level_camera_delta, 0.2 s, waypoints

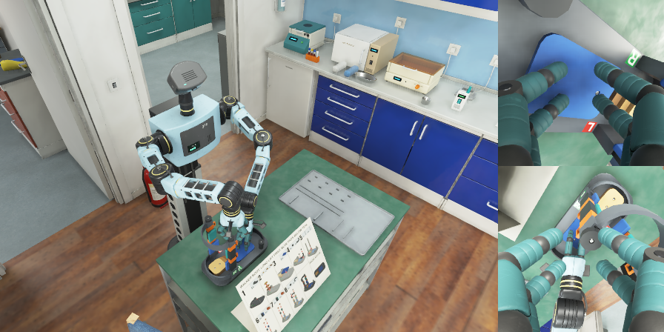R -62 985 723, 1 100 5, -100 0 9, 32, tips 18 -24 131, 19 24 131, -19 24 131, -19 -24 131. L -32 1253 853, -11 89 -44, -21 -45 -87, 24, tips 19 20 132, 19 -20 131, -19 -20 131, -19 20 131. Base. Camera 1314, 0 67 74, 100 1 0

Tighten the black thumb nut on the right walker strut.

R499500500498456500501t500500501i500500500m500501500r500500500 L501506500500500500512i500488503m500489502r500500500 B500500500
